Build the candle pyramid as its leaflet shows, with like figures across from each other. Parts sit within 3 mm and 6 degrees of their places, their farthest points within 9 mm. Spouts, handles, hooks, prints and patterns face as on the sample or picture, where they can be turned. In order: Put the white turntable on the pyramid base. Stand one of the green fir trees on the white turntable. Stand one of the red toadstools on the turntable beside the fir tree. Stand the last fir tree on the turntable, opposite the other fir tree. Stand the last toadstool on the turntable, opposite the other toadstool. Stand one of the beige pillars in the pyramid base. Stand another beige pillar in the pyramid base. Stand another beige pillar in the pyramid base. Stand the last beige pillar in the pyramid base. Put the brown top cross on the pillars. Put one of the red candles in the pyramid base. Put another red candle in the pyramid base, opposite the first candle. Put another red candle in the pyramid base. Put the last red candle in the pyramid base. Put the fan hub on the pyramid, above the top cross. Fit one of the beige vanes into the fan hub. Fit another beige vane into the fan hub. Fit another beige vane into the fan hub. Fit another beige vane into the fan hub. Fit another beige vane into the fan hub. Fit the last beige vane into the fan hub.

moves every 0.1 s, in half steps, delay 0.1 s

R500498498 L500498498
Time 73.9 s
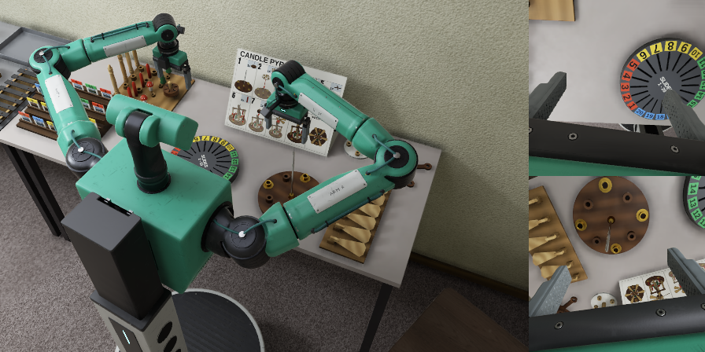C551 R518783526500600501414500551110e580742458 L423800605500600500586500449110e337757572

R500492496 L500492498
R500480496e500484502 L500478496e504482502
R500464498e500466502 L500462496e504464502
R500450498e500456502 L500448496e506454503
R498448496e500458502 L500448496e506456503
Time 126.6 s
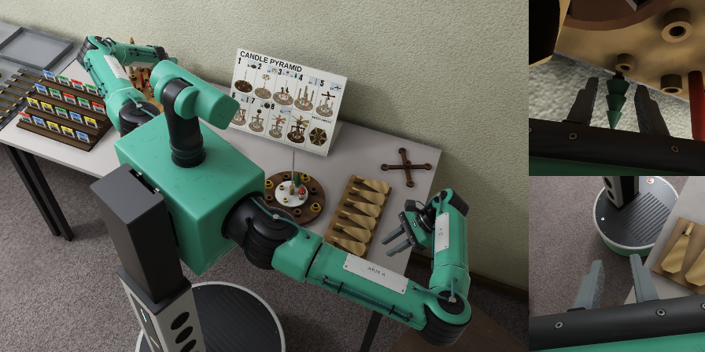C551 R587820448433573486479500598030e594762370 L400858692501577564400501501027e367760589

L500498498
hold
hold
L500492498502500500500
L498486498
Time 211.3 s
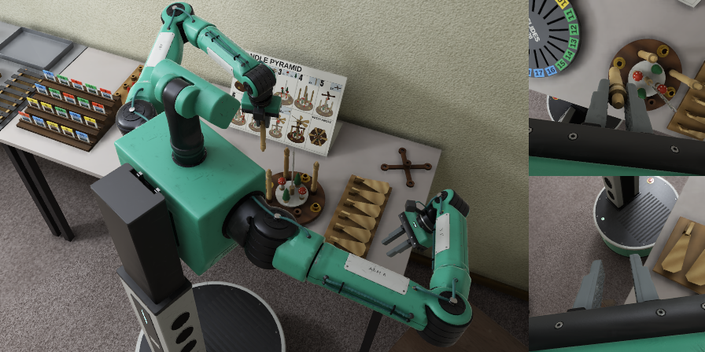C551 R587820448433573486479500598030e594762370 L504790537504598520597501478018e446736597

L568496417e612488455
L566506419498504498500e607494446
L561528423
L556550430
L543574445500502500500
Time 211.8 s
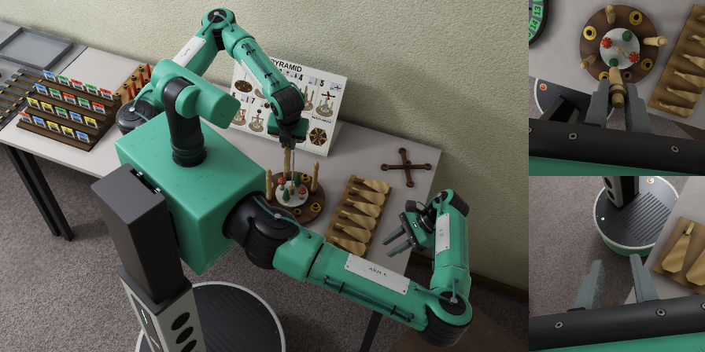C551 R587820448433573486479500598030e594762370 L520792517505598520597500475018e470735586

L528592463
L514602480498502498500
Re502504504 L503600490e515558492
L498580498
L496554500
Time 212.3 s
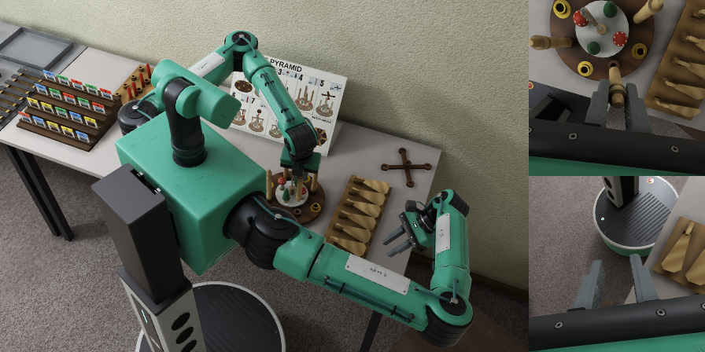C551 R587820448433573486479500598030e594762370 L528816508505598520596500474018e482749578

L496526500
hold
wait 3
L496498502
hold
L496498502
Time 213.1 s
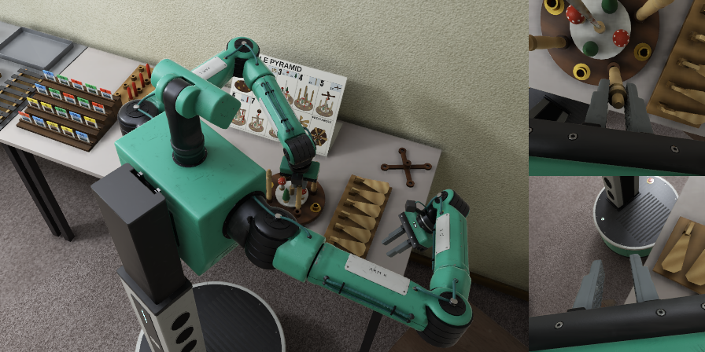C551 R587820448433573486479500598030e594762370 L528823508506598520596500473018e482754578

hold
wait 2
L496506498502500500500
L496512498
L496516498
L496516498500500498500
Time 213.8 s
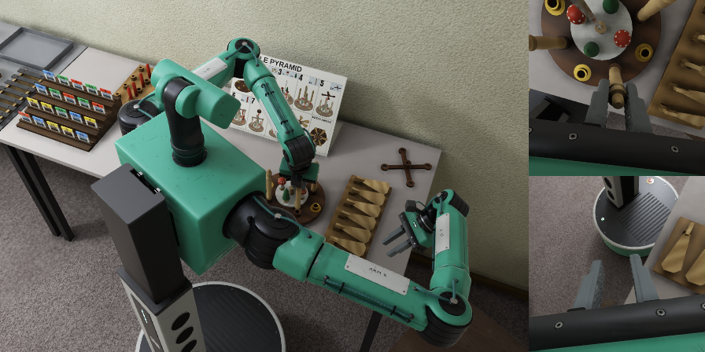C551 R587820448433573486479500598030e594762370 L528825508505598521596500473018e483755578

L496516500
L496516500
L498518500
L496522500
L498528502
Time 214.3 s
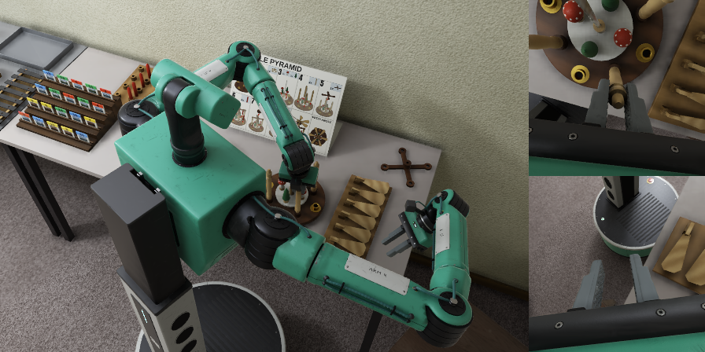C551 R587820448433573486479500598030e594762370 L528829508506598521596500473018e483757577

L498528502
L498514502
L496504502
L496502502
hold
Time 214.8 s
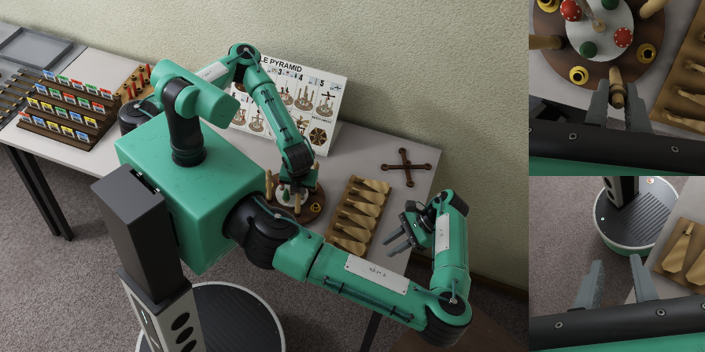C551 R587820448433573486479500598030e594762370 L528831508506598521596500473018e483759577

hold
L496498500
hold
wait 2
L498498500500500500515
hold
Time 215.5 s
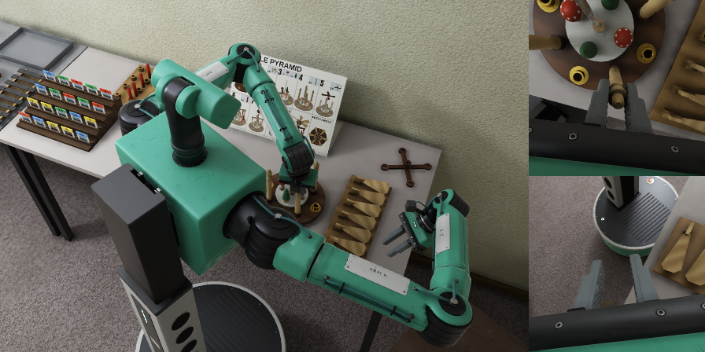C551 R587820448433573486479500598030e594762370 L528831508506598521596499473030e483759577

hold
hold
R499500506500502500518 L496492500
R504502519500508498500 L496474500
R508508537500516496500 L498448502
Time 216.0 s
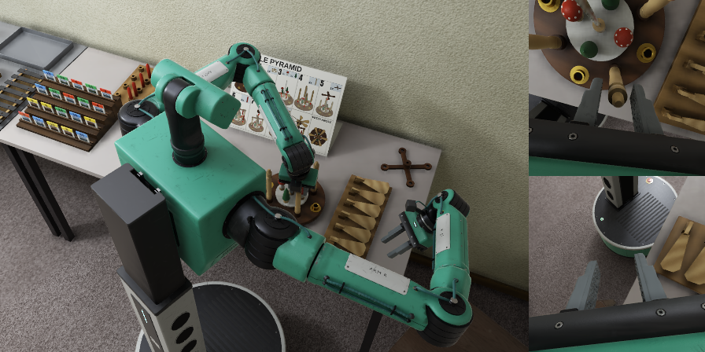C551 R588821450433573488482500598048e594762371 L528829508506598521596499473033e483758578

R513514560501526494500 L498420502
R519518577501532494500 L493400505
R523520583501534492500 L484396516e478434516
R522520585499536492500 L472406533
R522518585499536492500 L458426551
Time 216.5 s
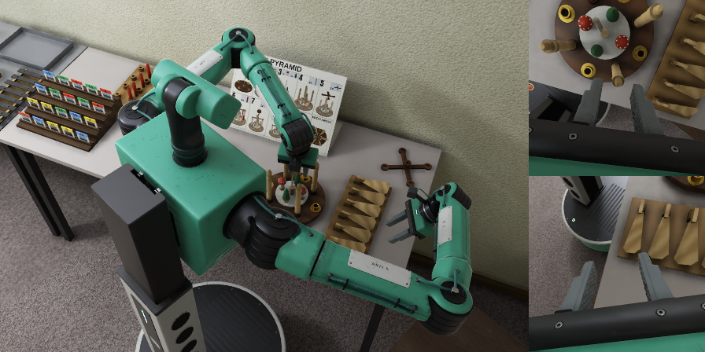C551 R593825467435576504506500600048e597765378 L526807510507598521596499473033e480746580

R524520585499536492500e513508546 L446450568
R525520583499536492500 L436476581
R525520583499536492500 L432496585
R525520583499538492500 L430508584
R527520582497538492500 L430512584
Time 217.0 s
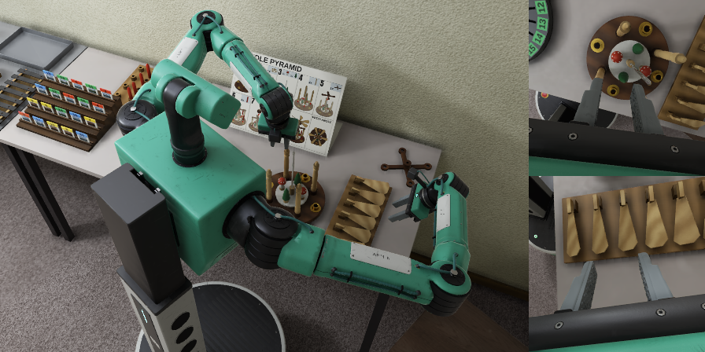C551 R600831490445580523539500592048e600768390 L511798530507598520596499473033e457740593

R527520582497536492500 L432512585e375512536
R527520582497536494500 L432512585e372508525
R527520582497536494500 L430512584
R527520580497536494500 L430514584
R527518580495536491500 L430514584
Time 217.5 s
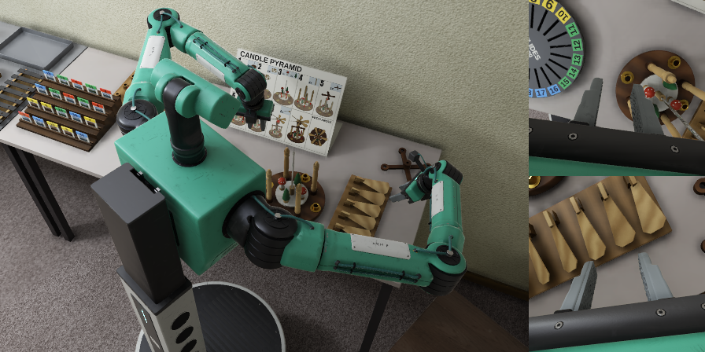C551 R609837514461584538570500572048e602772407 L491803555506598520596499473033e415745602

R527518580495536493500 L430512584
R529518580495536493500e497500574 L428512582e374510477
R529520578495536493500e495498578 L428512580
R529520578494536495500 L427512578
R529520578494536495500 L425512578
